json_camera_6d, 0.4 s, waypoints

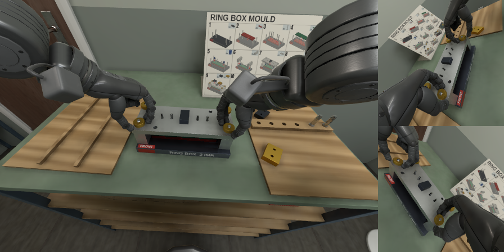R 99 2 332, -3 69 72, -33 -69 64, 31, tips 15 24 124, 24 69 126, 7 71 125, -10 41 57, -22 41 51. L -125 -10 336, -2 69 72, -71 50 -50, 31, tips 15 -24 124, 24 -68 125, 5 -72 125, -10 -42 57, -22 -41 52. Base. Head -4 30. Camera 336, 2 -69 -73
{"right": {"position": [0.099, 0.002, 0.332], "rotation": [-0.943, 0.221, -0.248, -0.331, -0.691, 0.643], "gripper": 0.031, "thumb": [0.015, 0.024, 0.124], "index": [0.024, 0.069, 0.126], "middle": [0.007, 0.071, 0.125], "ring": [-0.010, 0.041, 0.057], "little": [-0.022, 0.041, 0.051]}, "left": {"position": [-0.125, -0.010, 0.336], "rotation": [0.700, 0.529, -0.480, -0.714, 0.495, -0.496], "gripper": 0.031, "thumb": [0.015, -0.024, 0.124], "index": [0.024, -0.068, 0.125], "middle": [0.005, -0.072, 0.125], "ring": [-0.010, -0.042, 0.057], "little": [-0.022, -0.041, 0.052]}, "base": [0.000, 0.000, 0.000], "head": [-0.078, 0.525]}

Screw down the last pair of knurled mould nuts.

{"right": {"position": [0.101, -0.006, 0.326], "rotation": [-0.942, 0.229, -0.245, -0.334, -0.689, 0.643], "gripper": 0.035, "thumb": [0.015, 0.022, 0.124], "index": [0.024, 0.073, 0.126], "middle": [0.006, 0.072, 0.125], "ring": [-0.010, 0.040, 0.062], "little": [-0.022, 0.040, 0.057]}, "left": {"position": [-0.125, -0.020, 0.329], "rotation": [0.704, 0.527, -0.475, -0.709, 0.501, -0.496], "gripper": 0.036, "thumb": [0.014, -0.022, 0.125], "index": [0.024, -0.073, 0.125], "middle": [0.006, -0.075, 0.125], "ring": [-0.010, -0.039, 0.064], "little": [-0.021, -0.040, 0.058]}, "base": [0.000, 0.000, 0.001], "head": [-0.076, 0.525]}
